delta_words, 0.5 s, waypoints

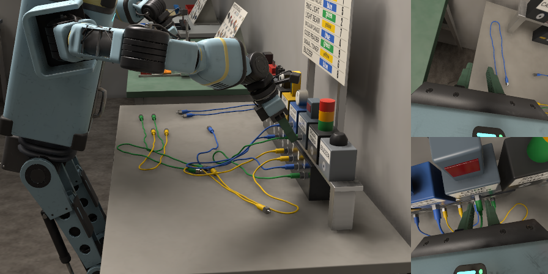R 221 506 1443, 53 85 5, 10 -1 -99, 26. L -71 454 2203, 56 83 6, 10 0 -99, 33. Base. Camera 649, 0 33 94, 100 0 0

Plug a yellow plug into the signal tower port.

R left 13 up 19 near 1 tipaway 0 open 7 B500500500
